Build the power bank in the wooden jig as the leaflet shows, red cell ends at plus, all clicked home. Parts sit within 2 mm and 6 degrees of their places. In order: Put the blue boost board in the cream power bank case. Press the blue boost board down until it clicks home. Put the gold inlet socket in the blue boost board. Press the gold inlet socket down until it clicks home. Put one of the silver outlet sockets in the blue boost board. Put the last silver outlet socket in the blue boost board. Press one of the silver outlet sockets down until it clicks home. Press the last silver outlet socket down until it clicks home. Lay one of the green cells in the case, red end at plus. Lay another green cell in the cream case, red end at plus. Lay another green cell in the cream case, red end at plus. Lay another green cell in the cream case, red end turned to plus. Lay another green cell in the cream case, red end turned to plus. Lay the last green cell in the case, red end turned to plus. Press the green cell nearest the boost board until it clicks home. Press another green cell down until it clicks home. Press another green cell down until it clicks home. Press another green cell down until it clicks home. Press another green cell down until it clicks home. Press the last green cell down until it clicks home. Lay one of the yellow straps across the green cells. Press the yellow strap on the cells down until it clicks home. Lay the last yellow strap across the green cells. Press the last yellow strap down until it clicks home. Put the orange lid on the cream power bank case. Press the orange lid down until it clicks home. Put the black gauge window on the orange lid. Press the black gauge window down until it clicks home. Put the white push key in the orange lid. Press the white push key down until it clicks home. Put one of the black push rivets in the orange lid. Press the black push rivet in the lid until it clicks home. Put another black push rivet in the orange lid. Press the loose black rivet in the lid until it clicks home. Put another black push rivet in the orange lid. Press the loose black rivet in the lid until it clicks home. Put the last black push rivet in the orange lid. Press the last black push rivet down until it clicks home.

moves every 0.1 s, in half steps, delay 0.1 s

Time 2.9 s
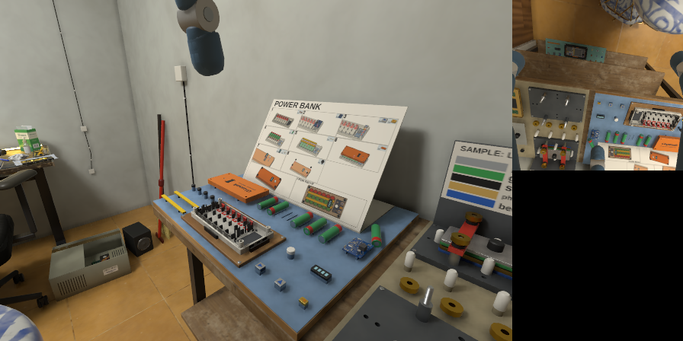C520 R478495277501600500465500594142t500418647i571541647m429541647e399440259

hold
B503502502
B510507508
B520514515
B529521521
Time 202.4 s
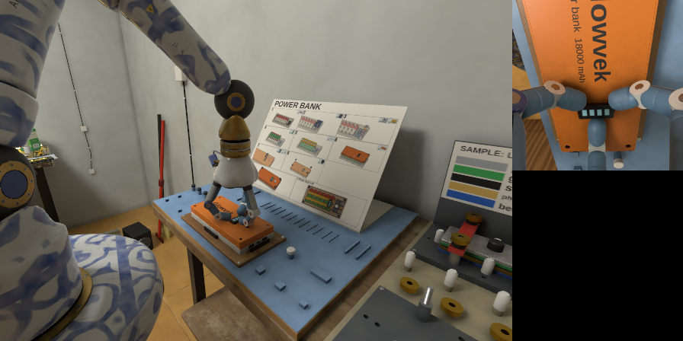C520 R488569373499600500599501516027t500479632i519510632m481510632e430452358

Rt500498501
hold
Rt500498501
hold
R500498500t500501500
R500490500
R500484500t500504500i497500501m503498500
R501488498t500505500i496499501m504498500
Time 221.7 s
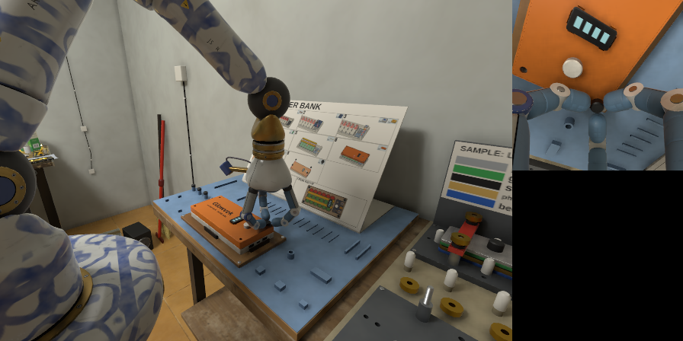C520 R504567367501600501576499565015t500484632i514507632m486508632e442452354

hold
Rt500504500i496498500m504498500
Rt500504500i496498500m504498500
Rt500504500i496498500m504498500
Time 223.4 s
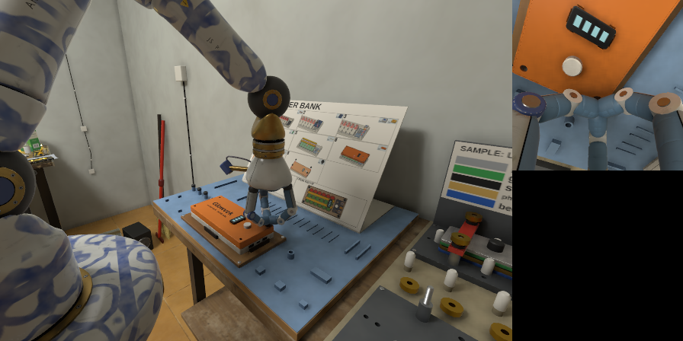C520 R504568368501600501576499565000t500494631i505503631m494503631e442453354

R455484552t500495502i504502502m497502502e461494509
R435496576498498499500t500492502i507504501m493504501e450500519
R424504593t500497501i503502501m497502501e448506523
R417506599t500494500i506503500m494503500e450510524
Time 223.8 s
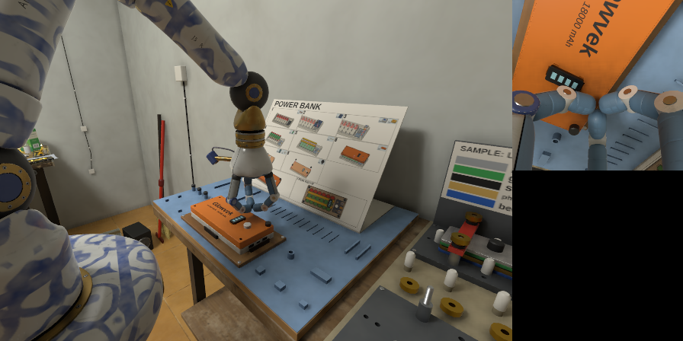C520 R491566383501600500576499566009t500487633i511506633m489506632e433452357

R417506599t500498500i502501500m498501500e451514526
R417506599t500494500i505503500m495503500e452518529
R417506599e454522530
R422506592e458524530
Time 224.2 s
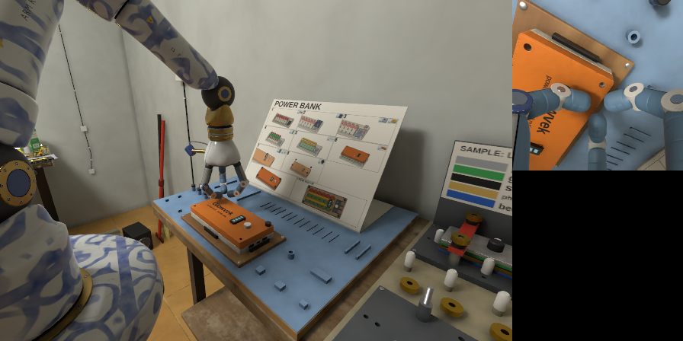C520 R473568405501600499576499566019t500482633i515509633m485509632e422456364

R432508584e466524527
R449510560e477520523
R468512538e486516516
R486508518e496508509
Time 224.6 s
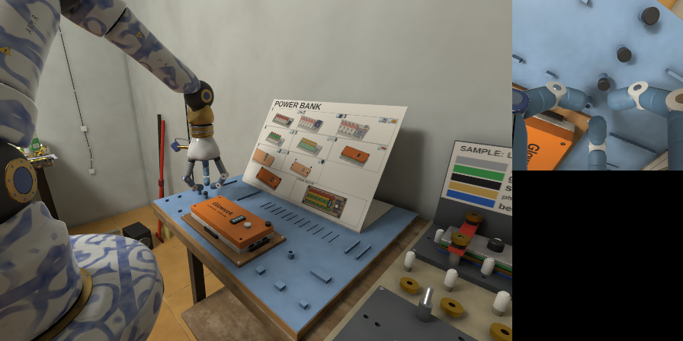C520 R462570418501600500576499566022t500480633i517509633m483509632e416461369

Re499502502
hold
hold
R501512498
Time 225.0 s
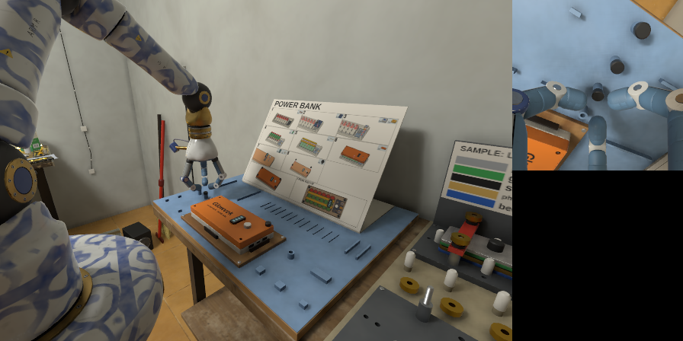C520 R461570419501600500575499566022t500480633i517509633m483509633e416461369

R500524500
R502526501
R500522500
R500514500
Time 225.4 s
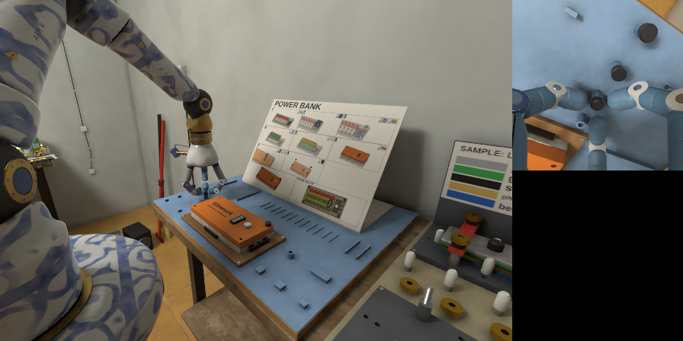C520 R461575419501600500575499566022t500480633i517509633m483509633e416463371

hold
hold
Rt500503500i497499500m502499500
Rt500506500i495498500m504498500
hold
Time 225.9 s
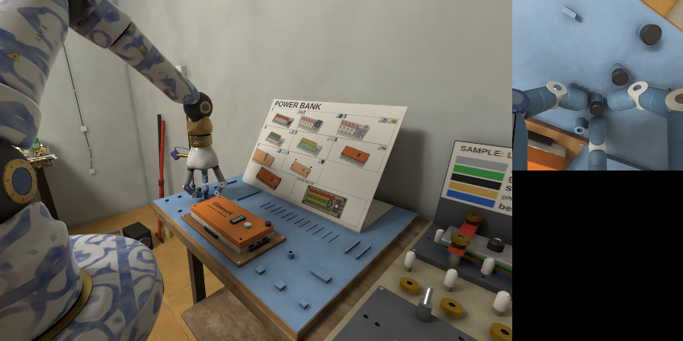C520 R461576419501600500575499566018t500483633i515509633m485509633e416464372

Rt500505500i496497500m504498500
Rt500504500i496497500m504498500
Rt500501499i497498498m503498498
hold
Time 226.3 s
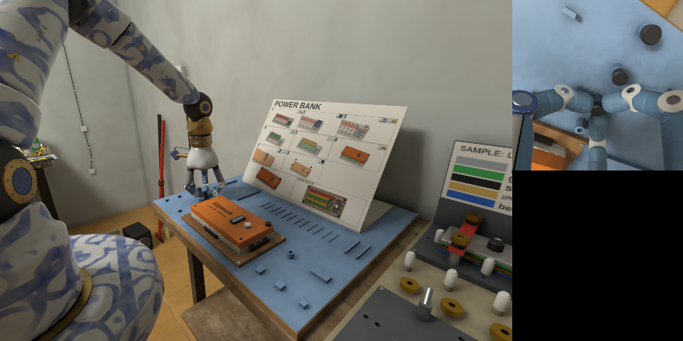C520 R461576419501600500575499566010t500487633i511507633m488507633e416464372

hold
R501484498
R502466496t500501499
R507452484
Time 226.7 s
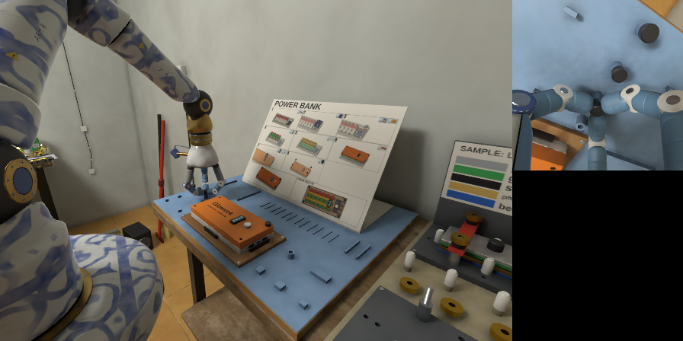C520 R461572419501600500575499566010t500486632i511506632m488506632e416462370

R515448467
R531464435
R544484406t500502499e521462452
R551494391e526466452
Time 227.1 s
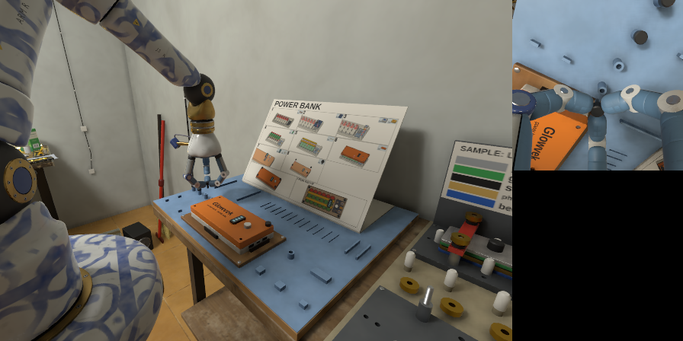C520 R467565406501600501575499566010t500487632i511506632m488506632e419454360

R549496390e527468453
R551496391i498498498e530472452
R551496389e531476455
R551496389e530480457
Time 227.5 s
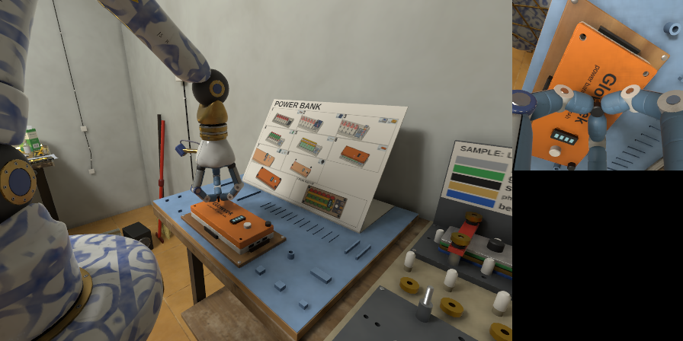C520 R478564382501600501575499566010t500487632i511506632m488506632e426447349

R550496393i498499499e530484461
R547498400e528488467
R541500413e525492474
R529506439e520498489
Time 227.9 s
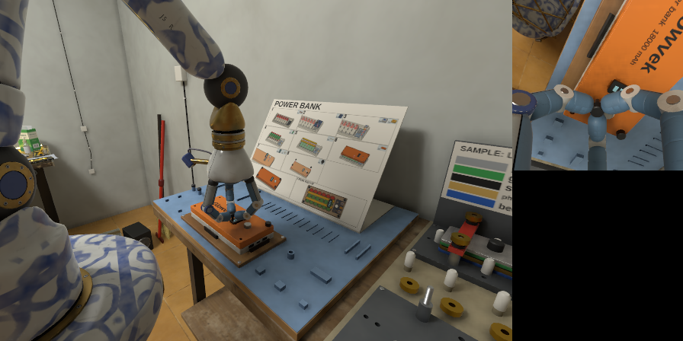C520 R488564361501600501575499566010t500487632i511506632m488506632e432444341

R519512462e515504505
R510510483
hold
hold
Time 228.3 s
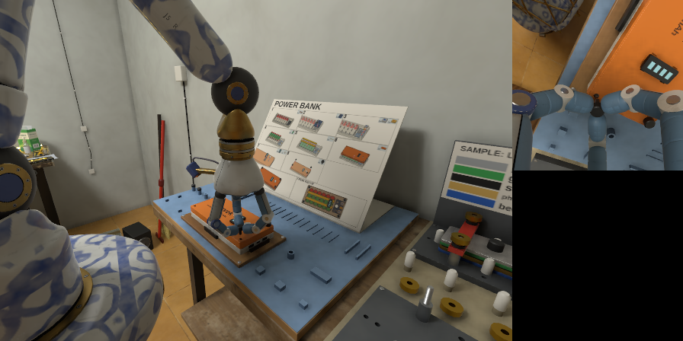C520 R490565356501600500575499566010t500487632i511506632m488506632e434445342

hold
R500502500
R501506498
R501510498
R501512498497502501500
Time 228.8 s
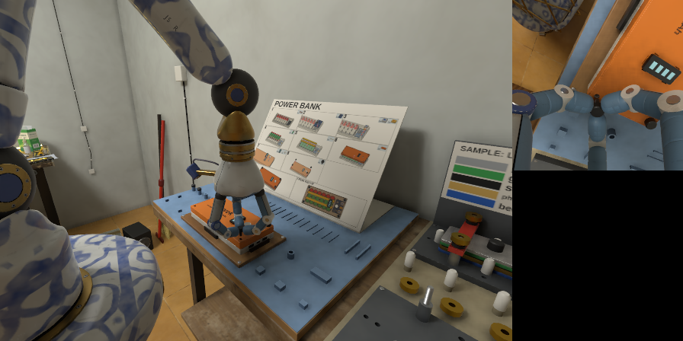C520 R491567355501600500575499566010t500487632i511506632m488506632e435445343

R500512500
R500510500
R500510500
R500510500
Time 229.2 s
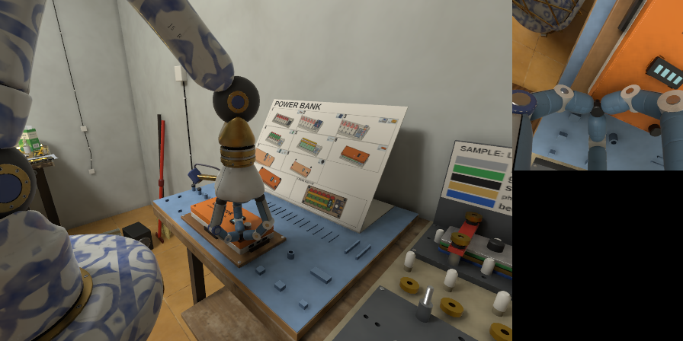C520 R491569355501600499576500565010t500487632i511506632m488506632e436447345

R500506500
hold
hold
R500500500
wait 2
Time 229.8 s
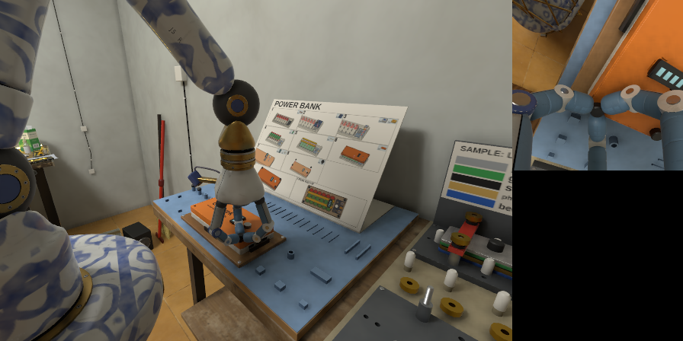C520 R491570355501600499576500565010t500487632i511506632m488506632e436447346

hold
Ri499498499
Rt500501500i500499500m501499500
Rt500501500i499500500m501500500
Rt500499500i501501500m499500500
Rt500498500i502501500m498501500
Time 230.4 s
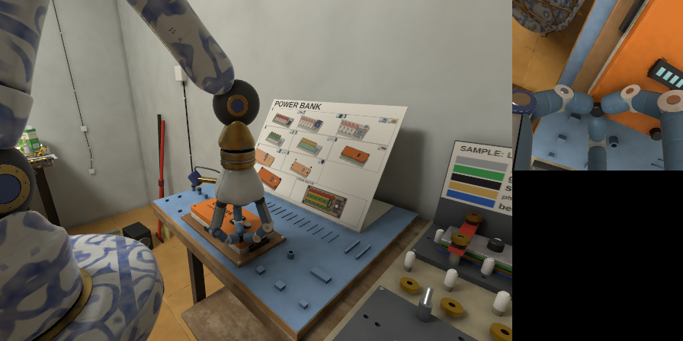C520 R491570355501600499576500565010t500487632i511506632m488507632e436447346

hold
hold
hold
hold
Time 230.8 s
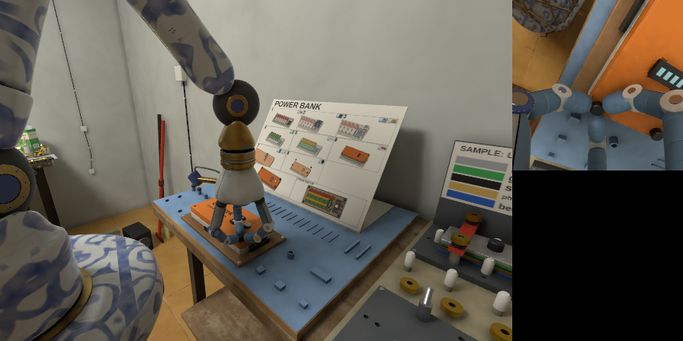C520 R491570355501600499576500565013t500485632i512507631m487507632e436447346

R500486500
R500476500t500502501i499500502m501500501
R500482500t500505501i497498501m504498501
R500494500502500501500
